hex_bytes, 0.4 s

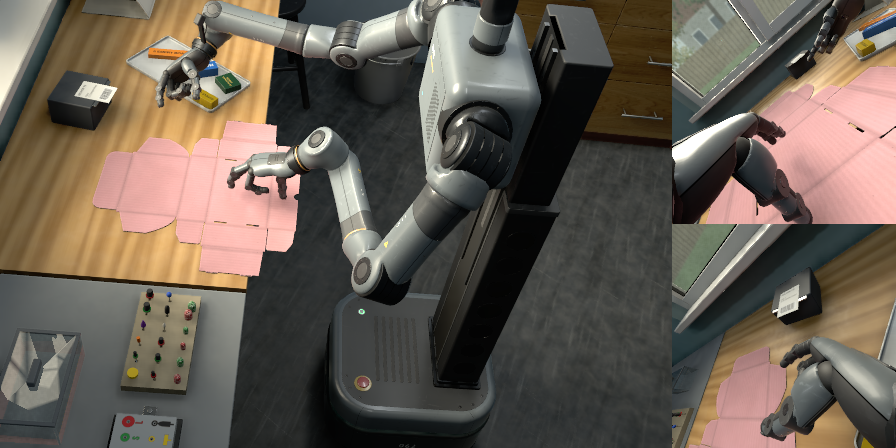R -243 1249 1489, 11 33 -94, -88 47 6, 51, tips 17 0 123, 28 92 125, 6 44 75, -13 40 67. L -34 1297 1259, -20 98 2, 97 21 -9, 96, tips 17 13 122, 29 -106 124, 6 -107 125, -12 -32 90. Base. Camera 2095, 8 74 67, 99 -11 0

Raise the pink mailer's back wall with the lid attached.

8008008008008008007A280080080080080080080080080080080080080080080080080080000080080080080080080080080080080080080069C8007FF
